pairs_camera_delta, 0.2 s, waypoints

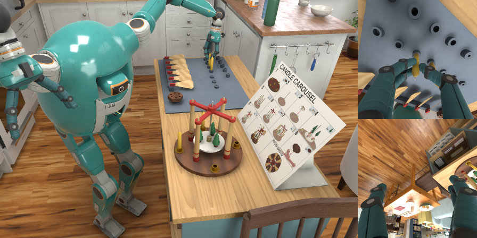R -323 -5 656, 27 87 40, 58 -48 66, 126, tips 0 -75 146, 12 74 147, -12 74 147. L 182 -360 1572, -12 85 52, 60 48 -64, 4, tips 0 11 145, 12 -9 147, -12 -11 146. Base. Camera 728, 1 -80 -60

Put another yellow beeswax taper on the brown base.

R: position x=+0 y=+0 z=+0 | L: position x=+0 y=+0 z=+0 grip=-3 thumb thumb_x=+0 thumb_y=-6 thumb_z=-3 index index_x=+0 index_y=+5 index_z=-2 middle middle_x=+0 middle_y=+5 middle_z=-2 | base forward=+0 left=+0 turn_left=+0.0
